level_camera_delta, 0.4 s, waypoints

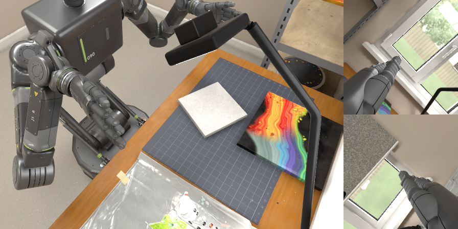R -79 398 328, 100 3 7, 8 -5 -100, 29, tips 57 103 76, 26 141 101, 5 154 102, -18 145 98, -39 121 87. L 162 516 757, -3 0 -100, -99 12 3, 29, tips 55 -104 74, 26 -141 101, 5 -154 102, -18 -145 97, -40 -121 87. Camera 810, 1 81 58, 100 -1 0

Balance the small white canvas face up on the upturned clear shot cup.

R547558522512501504499t498501499i501503496m500500500r500499500l500502498 L523526480503510515501t501500500i501497496m500501501r500500499l500498498
